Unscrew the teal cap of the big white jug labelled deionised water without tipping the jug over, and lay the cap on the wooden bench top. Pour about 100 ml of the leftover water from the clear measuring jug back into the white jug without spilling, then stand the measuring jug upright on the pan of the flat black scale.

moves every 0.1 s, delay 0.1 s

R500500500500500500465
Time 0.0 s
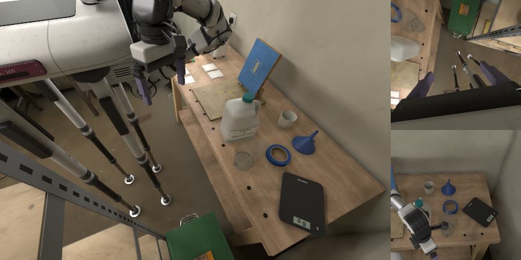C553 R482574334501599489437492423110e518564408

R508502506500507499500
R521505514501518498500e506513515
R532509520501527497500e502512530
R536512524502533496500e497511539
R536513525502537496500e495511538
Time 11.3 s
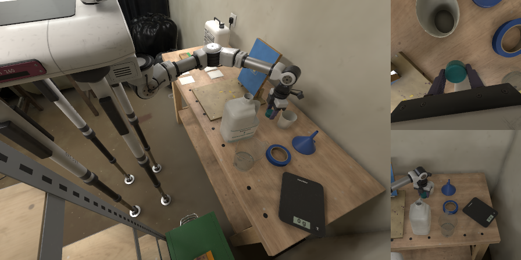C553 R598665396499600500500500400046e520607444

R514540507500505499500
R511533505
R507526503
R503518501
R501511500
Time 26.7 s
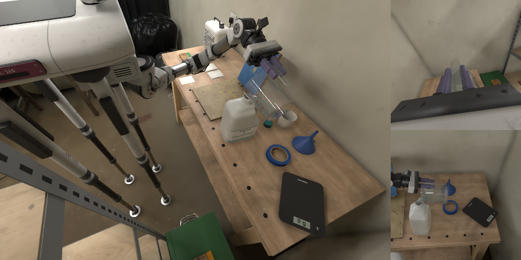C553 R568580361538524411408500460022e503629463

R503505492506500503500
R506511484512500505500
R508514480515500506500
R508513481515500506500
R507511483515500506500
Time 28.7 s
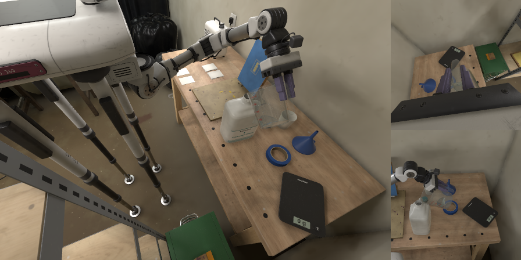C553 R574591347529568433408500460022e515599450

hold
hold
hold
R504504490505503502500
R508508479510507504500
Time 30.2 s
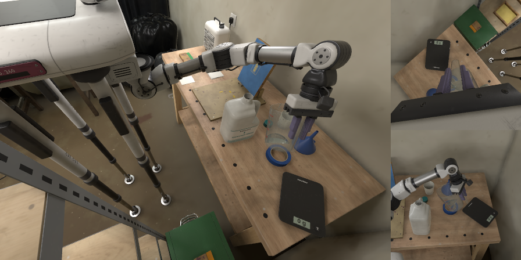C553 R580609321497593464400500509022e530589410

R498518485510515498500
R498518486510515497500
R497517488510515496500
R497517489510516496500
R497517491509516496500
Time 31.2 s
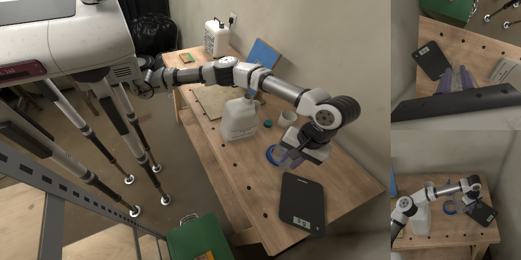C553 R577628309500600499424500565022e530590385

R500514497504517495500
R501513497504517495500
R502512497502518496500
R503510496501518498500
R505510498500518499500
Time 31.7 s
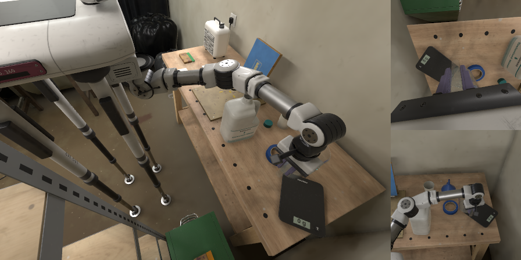C553 R578635308508600504449500586022e531593384

R506511497500518500500
R508512496500518500500
R510512495501518499500
R512513494501518498500
R514515493500518499500
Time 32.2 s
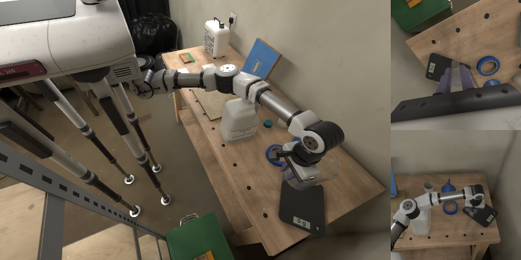C553 R582642305508600502482500598022e531597382

R515517493500517499500
R515519493500516499500
R513522492500511499500
R510523492500505499500
R505521495
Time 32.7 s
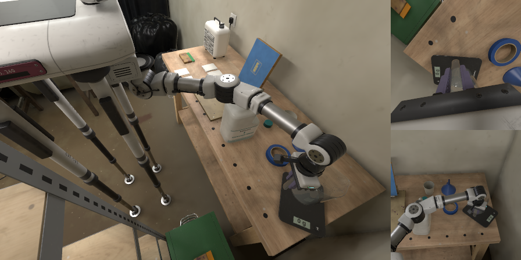C553 R589653302508600500509500600022e531602375

R502518498
R501515500
R500512500499500499500
R500509500
R500506500
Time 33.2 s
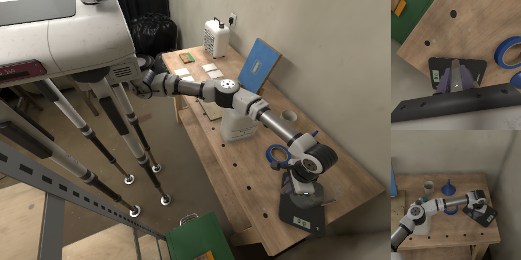C553 R590662301509600499509500600022e531607374

hold
hold
R500502500
hold
R500502500500501501538
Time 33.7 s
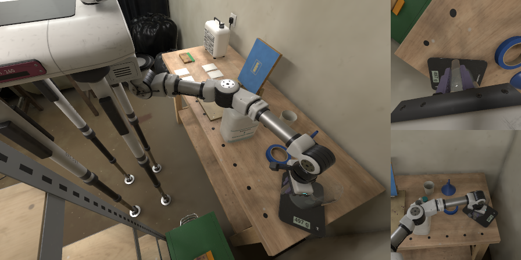C553 R590663301510600500509500600022e531608375

hold
R500503499499500501500
hold
hold
R500501500
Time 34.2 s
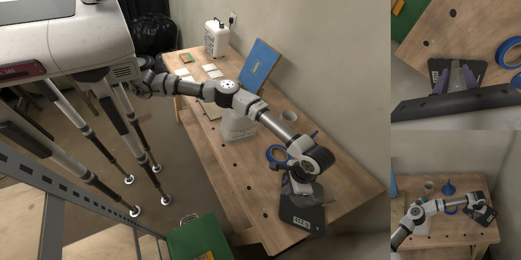C553 R590663301509600499510500600040e531608374

hold
hold
R500497500
R499485500
R497472500
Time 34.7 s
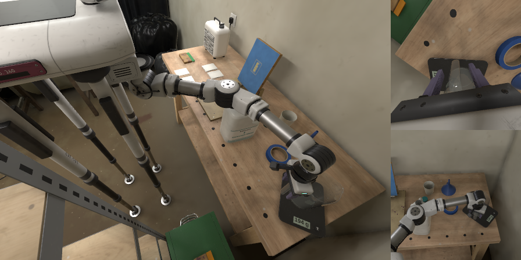C553 R590662301509600499510500600060e531608375

R495465501498500496500
R494465503495500493500
R494471505492500490500e505489539
R492478505491501488500e504495544
R490484506490501487500
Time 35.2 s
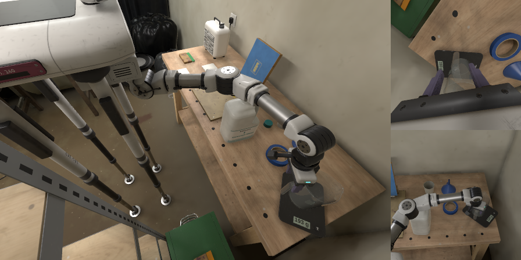C553 R587646302521597490511508599060e532600385

R489488507490501487500
R489490507491501488500
R489492507492500489500
R488493508493500491500
R488494508495501493500
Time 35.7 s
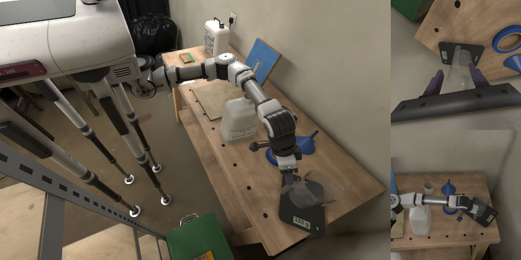C553 R581640305542587474515521597060e532599406

R492497505
R497499501499500499500
hold
hold
hold
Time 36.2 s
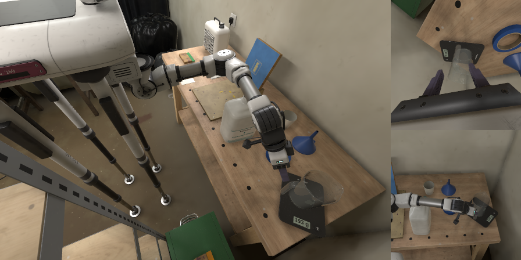C553 R579638307547584471517524596060e531598413

hold
hold
hold
hold
hold
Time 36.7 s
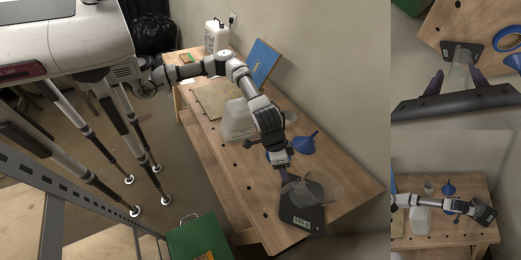C553 R579638307546584471517524596060e531598413

hold
hold
hold
hold
hold
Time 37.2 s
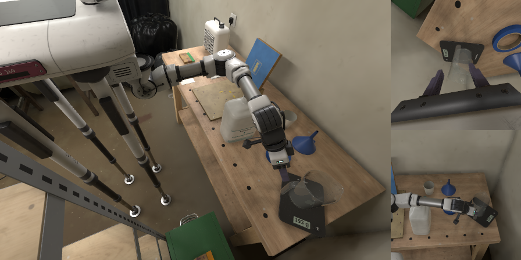C553 R579638307546584471517524596060e531598413

hold
hold
hold
hold
hold
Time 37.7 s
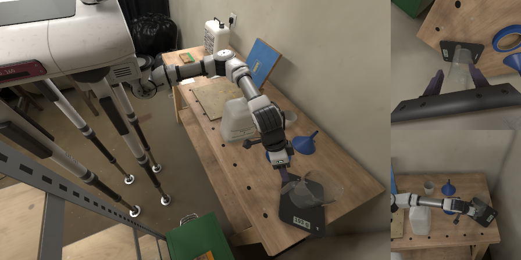C553 R579638307546584471517524596060e531598413

done
